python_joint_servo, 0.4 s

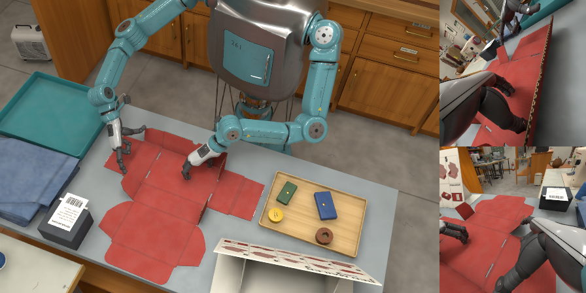R joints 63 34 -55 64 93 -57 16, 599 -157 68, -32 61 -72, 95 23 -22, 96, tips 15 -36 106, 20 137 101, 5 40 64. L joints 45 19 -50 97 27 -70 21, 528 43 18, 2 -1 -100, -85 52 -2, 70, tips 17 -3 125, 21 -88 125, 4 -89 125. Torso joints 282. Base. Camera 1208 497 1337, -50 -28 -82, -52 85 3
right.servo_j([1.100, 0.597, -0.958, 1.121, 1.621, -0.996, 0.272])
right.gripper.move(0.096)
right.move_thumb(0.015, -0.036, 0.106)
right.move_index(0.020, 0.137, 0.101)
right.move_middle(0.005, 0.040, 0.064)
left.servo_j([0.785, 0.331, -0.879, 1.685, 0.472, -1.215, 0.369])
left.gripper.move(0.070)
left.move_thumb(0.017, -0.003, 0.125)
left.move_index(0.021, -0.088, 0.125)
left.move_middle(0.004, -0.089, 0.125)
torso.move(0.282)
base.move(0.000, 0.000, 0.000)

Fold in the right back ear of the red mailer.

right.servo_j([1.238, 0.462, -1.160, 1.194, 1.303, -1.081, 0.608])
right.move_thumb(0.015, -0.036, 0.107)
right.move_index(0.021, 0.130, 0.107)
left.servo_j([0.759, 0.335, -0.883, 1.685, 0.443, -1.177, 0.380])
left.gripper.move(0.055)
left.move_thumb(0.022, -0.013, 0.125)
left.move_index(0.021, -0.089, 0.125)
torso.move(0.281)
base.move(0.000, 0.000, 0.001)
